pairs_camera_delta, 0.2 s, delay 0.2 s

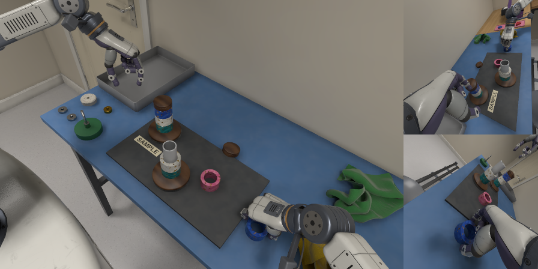R 146 238 662, 4 59 81, -78 -49 39, 41, tips 15 8 125, 15 85 126, 6 44 74, -10 40 66, -21 39 59. L -207 -148 714, -2 83 56, -99 5 -11, 30, tips 15 -16 124, 15 -78 125, 6 -44 74, -10 -40 66, -21 -39 59. Camera 675, 5 -67 -74

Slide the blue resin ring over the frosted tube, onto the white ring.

R: position x=+0 y=+0 z=+0 grip=-20 thumb thumb_x=+1 thumb_y=+11 thumb_z=-1 index index_x=+1 index_y=-12 index_z=-1 middle middle_x=+0 middle_y=+0 middle_z=-1 ring ring_x=+0 ring_y=+0 ring_z=-2 little little_x=+0 little_y=+0 little_z=-1 | L: position x=+0 y=+0 z=+0 grip=+1 thumb thumb_x=+0 thumb_y=+0 thumb_z=+0 index index_x=+0 index_y=-1 index_z=+0 middle middle_x=+0 middle_y=+0 middle_z=+0 ring ring_x=+0 ring_y=+0 ring_z=+0 little little_x=+0 little_y=+0 little_z=+0
